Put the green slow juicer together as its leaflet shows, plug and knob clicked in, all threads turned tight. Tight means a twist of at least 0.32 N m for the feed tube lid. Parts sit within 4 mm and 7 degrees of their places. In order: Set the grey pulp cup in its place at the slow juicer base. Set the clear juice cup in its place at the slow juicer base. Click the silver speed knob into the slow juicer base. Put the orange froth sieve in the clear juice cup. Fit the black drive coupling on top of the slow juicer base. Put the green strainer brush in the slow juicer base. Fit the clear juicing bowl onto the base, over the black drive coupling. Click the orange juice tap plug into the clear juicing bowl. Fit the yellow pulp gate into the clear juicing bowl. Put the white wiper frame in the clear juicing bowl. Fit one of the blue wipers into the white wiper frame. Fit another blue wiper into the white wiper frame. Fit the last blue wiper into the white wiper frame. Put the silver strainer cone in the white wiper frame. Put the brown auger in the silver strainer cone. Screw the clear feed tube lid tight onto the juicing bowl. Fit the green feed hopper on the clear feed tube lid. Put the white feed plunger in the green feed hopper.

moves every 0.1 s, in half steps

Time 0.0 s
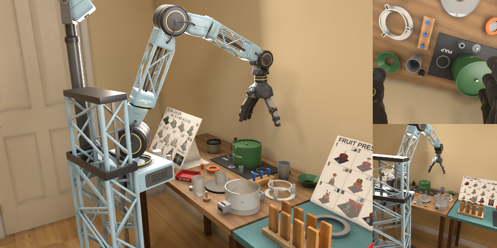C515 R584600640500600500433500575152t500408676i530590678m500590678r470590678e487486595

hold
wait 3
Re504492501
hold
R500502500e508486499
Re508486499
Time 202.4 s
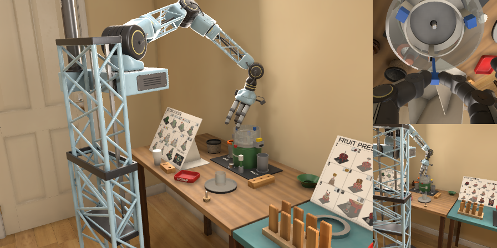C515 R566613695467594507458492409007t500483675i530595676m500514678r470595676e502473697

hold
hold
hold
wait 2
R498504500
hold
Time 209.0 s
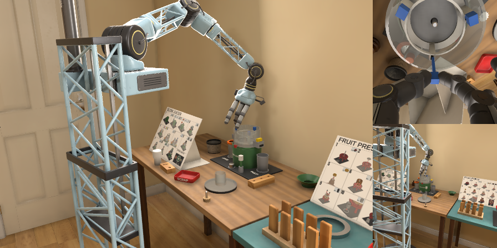C515 R565613695467594508458493409007t500483675i530595676m500514678r470595676e502472697

R500508500
R500508500
hold
hold
hold
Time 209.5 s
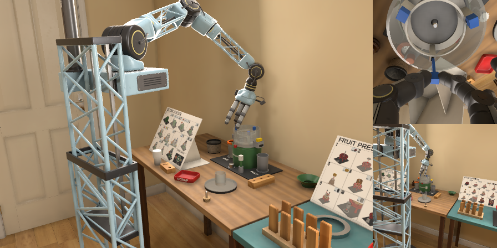C515 R566614695467594508458493409007t500483675i530595676m500514678r470595676e503472697

R498508500
hold
hold
R498506500
hold
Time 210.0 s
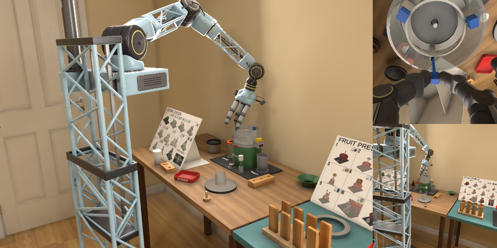C515 R566614695467594508458493409007t500483675i530595676m500514678r470595676e503472696

hold
hold
R498504500
R498502500
R500502500
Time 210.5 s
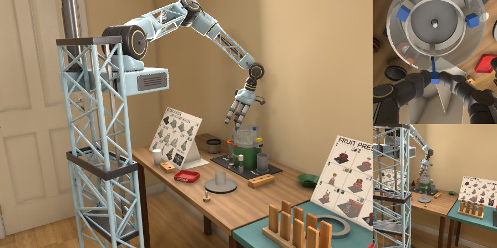C515 R566613695467594508458493409007t500483675i530595676m500514678r470595676e503472696

hold
R498500498
R496500497
R498504498
hold
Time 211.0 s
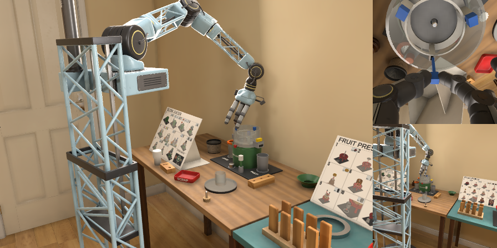C515 R566613695467594508458493409007t500483675i530595676m500514678r470595676e503472696

hold
R500506500
R500504500
R497502504
hold
